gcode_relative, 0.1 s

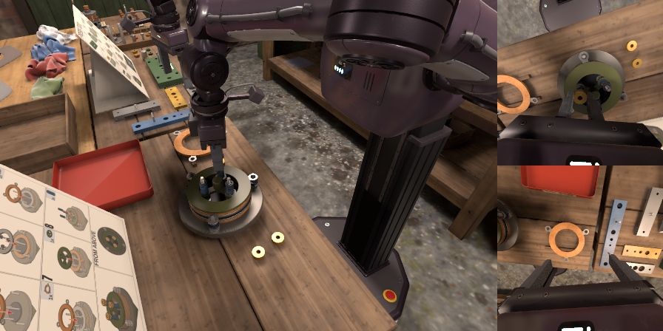R 427 -335 202, 0 1 -100, 19 -98 -1, 110. L 435 -45 126, 0 0 -100, 37 93 0, 24. Base. Camera 574 424 537, -30 -68 -66, -90 44 -5

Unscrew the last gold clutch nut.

T2 G91 G1 X0.0 Y0.0 Z0.0 A0.0 B0.0 C-10.6 S39.0
